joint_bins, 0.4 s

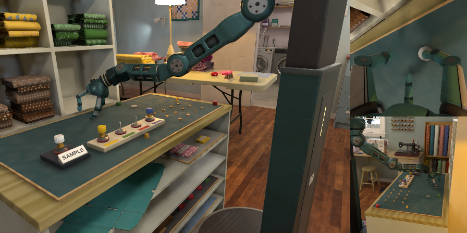R joints -25 48 41 44 -33 133, 671 356 818, 27 35 -90, -61 -66 -44, 69, tips 0 -43 151, 37 21 151, -38 22 151. Torso joints 604. Base. Camera -338 844 1145, 66 -68 -32, -72 -69 -1

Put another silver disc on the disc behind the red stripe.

129 94 195 101 102 162 120 128 128 128 128 128 128 128 128 128 128 128 128 128
